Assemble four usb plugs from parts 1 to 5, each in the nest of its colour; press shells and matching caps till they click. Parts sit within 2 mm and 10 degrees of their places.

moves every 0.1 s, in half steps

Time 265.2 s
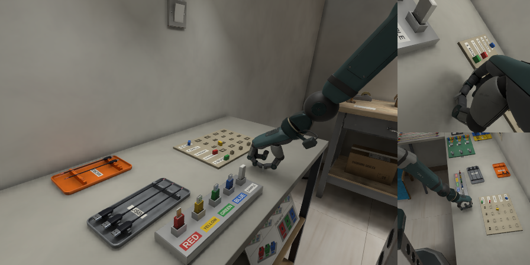C520 R552580398505599509411500545000t518536606i519552608m506544567e620457353

R500458500m500500497
R506438506500502500500
R515422517501506503500
R531426535503512505500
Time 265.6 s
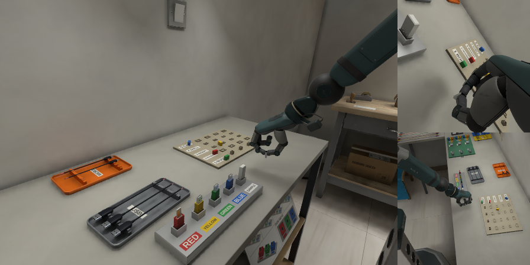C520 R552570399504599510411499546000t518536606i519552608m507544565e629453348

R550448556503518505500
R562472570505524506500
R566490576505526506500
R564498570505524506500
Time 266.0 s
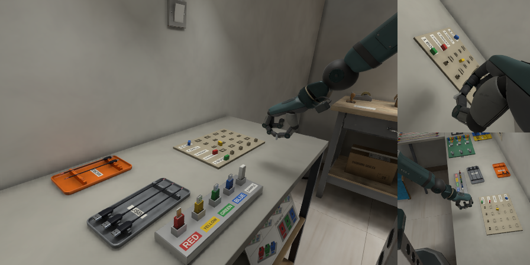C520 R564560413501599512420493560000t518536606i519552608m507544564e636450347

R552500561505518504500
R537502541504512501500
R519502521502506501500
hold
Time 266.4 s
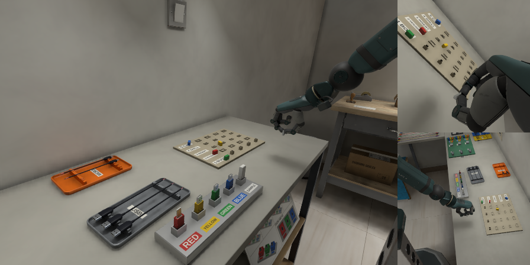C520 R572560421500599514427490567000t518536606i519552608m507544564e638450349

hold
hold
B502500500
B508500500
